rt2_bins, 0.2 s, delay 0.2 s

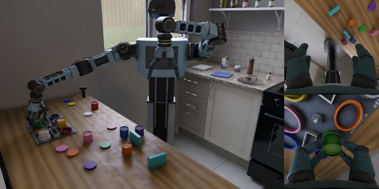R 382 -715 53, -5 -19 -98, 96 -28 1, 32, tips 19 -24 130, 19 24 131, -19 25 131, -19 -23 131. L 485 18 379, 0 0 -100, 0 -100 0, 112, tips 19 66 131, 19 -66 131, -19 -66 131, -19 66 131. Base. Camera 1446 32 648, -93 -11 -35, -11 99 0

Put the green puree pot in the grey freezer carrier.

0 128 128 128 128 128 128 216 128 123 129 127 138 131 127 138 131 127 119 131 128 128 128 128 128 128 0 128 128 128 128 128 128 128 128 128 128 128 128 128 128 128
